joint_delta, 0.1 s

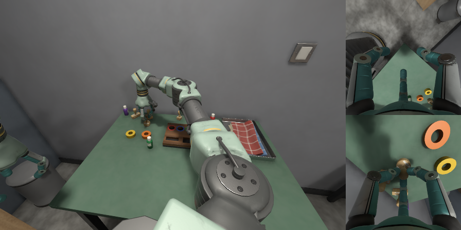R joints 92 58 -94 51 -122 107 87, 538 -574 62, 0 0 -100, 62 79 0, 16, tips 0 -16 146, 14 8 145, -13 8 146. L joints 106 1 -93 76 -124 118 39, 533 -42 183, 16 13 -98, 98 6 17, 67, tips 0 41 146, 36 -21 147, -36 -21 146. Torso joints 260. Base. Head -60 34. Camera 70 -80 533, 41 -71 -57, -87 -50 0

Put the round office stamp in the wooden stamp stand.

R506501498502498506498485t500509496i488493494m512493493 L500500500500500500500501t500501500i500500500m500500500 B500500500
